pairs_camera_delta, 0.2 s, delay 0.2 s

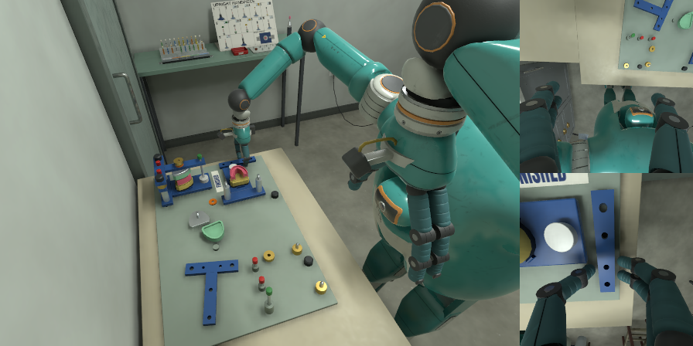R -59 -53 1094, 3 75 66, -30 -62 72, 31, tips 0 -25 146, 12 23 147, -12 23 147. L 162 60 383, 2 75 66, -30 -63 72, 126, tips 0 75 145, 12 -74 147, -12 -74 147. Base. Camera 707, -2 -75 -66

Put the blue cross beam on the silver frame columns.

R: position x=+0 y=+1 z=+1 rotation rx=+0.0 ry=+0.0 rz=+0.1 grip=-9 thumb thumb_x=+0 thumb_y=+5 thumb_z=+0 index index_x=+0 index_y=-5 index_z=+0 middle middle_x=+0 middle_y=-5 middle_z=+0 | L: position x=+0 y=+0 z=+0 | base forward=+0 left=+0 turn_left=+0.0
